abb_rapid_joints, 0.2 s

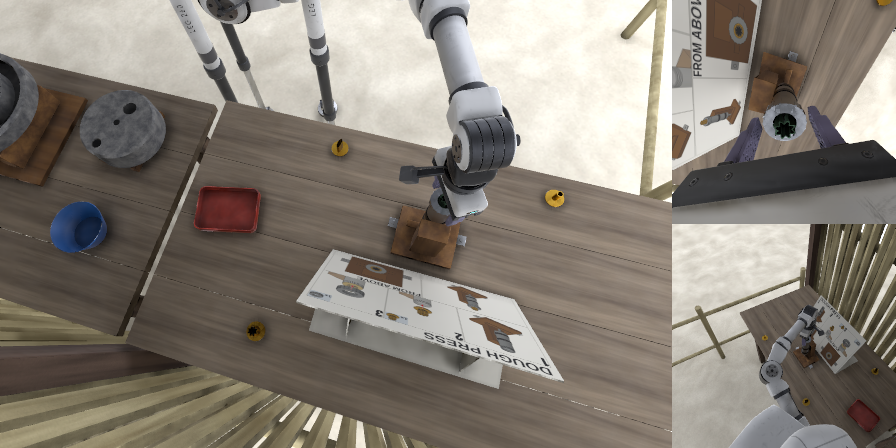R joints -76 108 92 74 72 93 -96, 716 365 214, -1 -1 -100, -99 -13 1, 65. Torso joints 601. Base. Camera 939 178 901, -29 -3 -96, 11 99 -6
MoveAbsJ [-75.5,107.5,92.0,74.0,72.3,93.4,-96.3], vmax, fine, tool0;
g_MoveTo 65.0;
Set_torso [600.8];
Set_base [0.0,0.0,0.0];

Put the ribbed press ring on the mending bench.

MoveAbsJ [-75.5,107.5,92.0,74.0,72.3,93.3,-96.4], vmax, fine, tool0;
g_MoveTo 25.0;
Set_base [0.0,0.2,0.0];
